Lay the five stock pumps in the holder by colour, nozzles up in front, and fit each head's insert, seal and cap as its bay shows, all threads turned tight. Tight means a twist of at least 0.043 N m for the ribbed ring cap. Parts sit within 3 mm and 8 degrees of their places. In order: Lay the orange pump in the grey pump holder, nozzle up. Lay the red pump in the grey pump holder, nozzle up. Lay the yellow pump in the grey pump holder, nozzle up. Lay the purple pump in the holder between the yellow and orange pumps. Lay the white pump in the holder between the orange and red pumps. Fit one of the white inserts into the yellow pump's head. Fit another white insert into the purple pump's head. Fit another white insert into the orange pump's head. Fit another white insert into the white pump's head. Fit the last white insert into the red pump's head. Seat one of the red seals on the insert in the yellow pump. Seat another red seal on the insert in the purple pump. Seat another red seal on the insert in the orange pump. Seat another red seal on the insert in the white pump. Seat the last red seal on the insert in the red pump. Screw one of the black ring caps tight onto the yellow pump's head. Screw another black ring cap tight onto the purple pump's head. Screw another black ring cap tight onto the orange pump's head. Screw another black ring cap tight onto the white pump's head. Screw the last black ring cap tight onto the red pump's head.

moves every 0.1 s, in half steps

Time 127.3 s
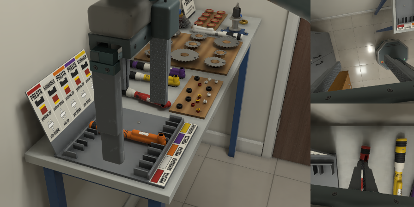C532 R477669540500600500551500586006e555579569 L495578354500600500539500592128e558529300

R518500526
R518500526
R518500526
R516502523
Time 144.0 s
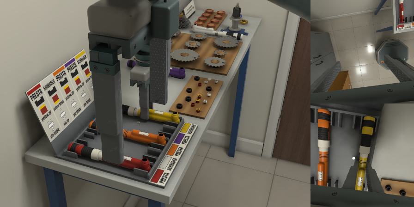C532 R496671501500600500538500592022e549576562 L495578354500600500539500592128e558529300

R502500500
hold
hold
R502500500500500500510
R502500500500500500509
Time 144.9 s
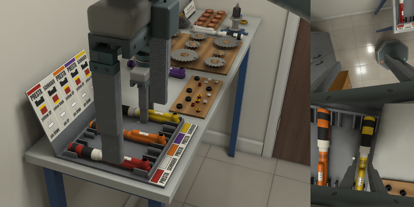C532 R496671501500600500538500592031e549576562 L495578354500600500539500592128e558529300

R504436511
R507422530e523452519
R511430561500502500500
R516452597
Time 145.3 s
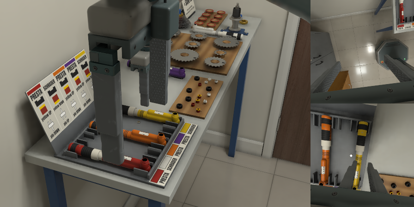C532 R497660506500600500538500592031e553570565 L495578354500600500539500592128e558529300

R521474628
R524490645500504500500
R522496653e582504574
R524498653e581506568
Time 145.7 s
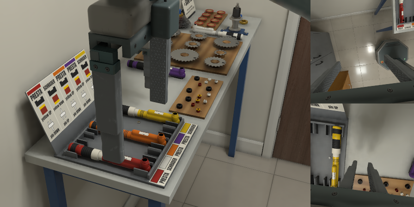C532 R500658528500600500540500592031e565569577 L495578354500600500539500592128e558529300

R524498653500502500500e580506562
R524498653500504500500e575510555
R524500653e570510548
R524500655
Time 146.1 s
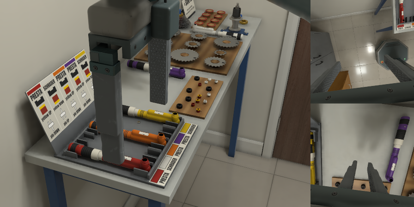C532 R503658552500600499541501591031e577570586 L495578354500600500539500592128e558529300

R523500649502502500500
R523500637502504500500
R519506616
R516514590
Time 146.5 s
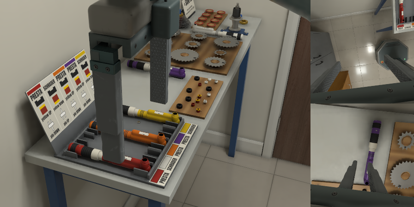C532 R506659573500600499543501590031e587573592 L495578354500600500539500592128e558529300

R511516563
R507512536
hold
hold
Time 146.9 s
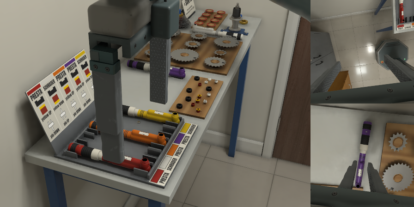C532 R507661580500600500543500590031e589575593 L495578354500600500539500592128e558529300

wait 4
R500498498
hold
hold
hold
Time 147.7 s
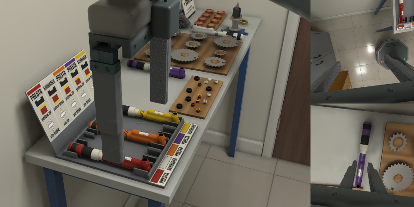C532 R507661579500600500543500590031e589575593 L495578354500600500539500592128e558529300

hold
R502512498
R501528496
R501546496
R500556498e485522495
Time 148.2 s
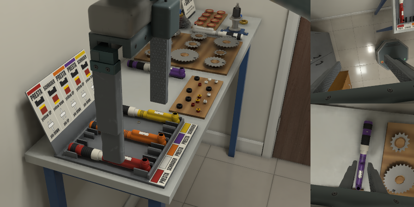C532 R507664579500600500543500590031e589576593 L495578354500600500539500592128e558529300

R502554500
R502544500
R502530500
R502518498
